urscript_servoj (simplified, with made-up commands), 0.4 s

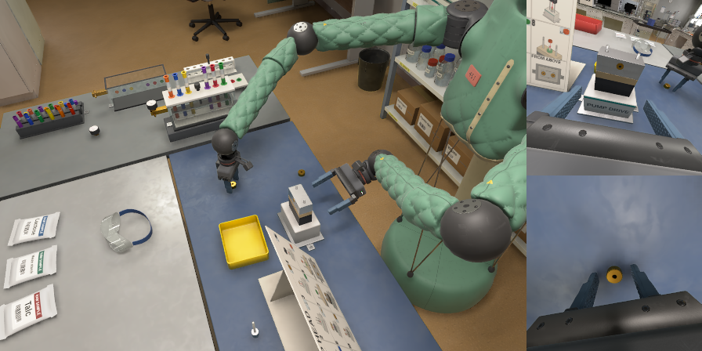R joints 85 28 -103 71 90 -73 -104, 947 -164 816, 0 0 -100, 54 84 0, 57. L joints 95 31 -127 130 6 -95 123, 688 79 920, 93 7 -36, 7 -100 0, 110. Torso joints 683. Camera 1017 800 1863, -13 -67 -73, -96 26 -6
right: servoj([1.4761, 0.4879, -1.8050, 1.2350, 1.5731, -1.2722, -1.8125])
right: rq_move(123)
left: servoj([1.6592, 0.5327, -2.2233, 2.2735, 0.0991, -1.6536, 2.1547])
left: rq_move(0)
set_torso([0.683])

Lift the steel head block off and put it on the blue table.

right: servoj([1.5057, 0.5013, -1.7847, 1.2611, 1.5829, -1.3128, -1.7270])
